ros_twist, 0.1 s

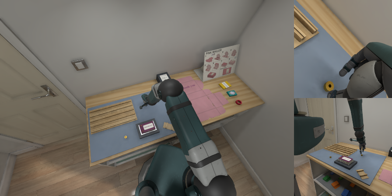R 466 451 56, 1 -1 -100, 67 74 0, 21, tips 16 22 125, 15 71 125, 6 43 75. Base. Head 26 57. Camera 3 204 955, 48 24 -84, 44 -90 0

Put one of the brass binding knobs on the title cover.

twist: {linear: {x: 0.003, y: -0.002, z: -0.023}, angular: {x: 0.00, y: 0.00, z: 0.00}}
gripper: {position: 0.020}
thumb: {thumb_x: 0.000, thumb_y: 0.000, thumb_z: 0.000}
index: {index_x: 0.000, index_y: 0.000, index_z: 0.000}
middle: {middle_x: 0.000, middle_y: 0.000, middle_z: 0.000}
cmd_vel: {linear: {x: 0.000, y: 0.000}, angular: {z: 0.00}}
head: {pan: 0.00, tilt: 0.00}
